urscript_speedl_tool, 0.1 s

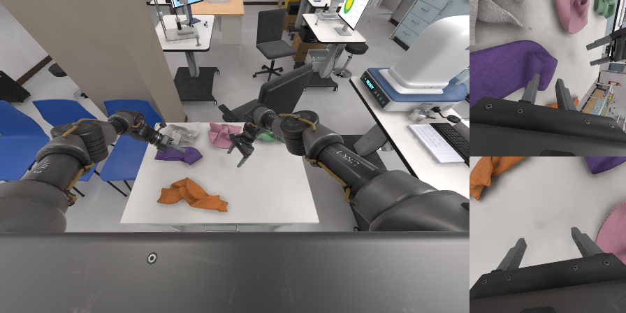R -2 704 433, -45 85 -28, -53 0 85, 88. L -279 683 467, 71 70 -4, 63 -67 -39, 32. Base. Camera 1554, 0 85 53, 100 0 0

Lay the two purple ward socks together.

speedl(in_tool([0.000, 0.000, 0.000, 0.00, 0.00, 0.00]), a=5) # right
rq_move(50) # right
speedl(in_tool([0.009, 0.010, 0.006, 0.14, -0.02, 0.09]), a=5) # left
rq_move(181) # left
set_base([0.000, 0.000, 0.00])
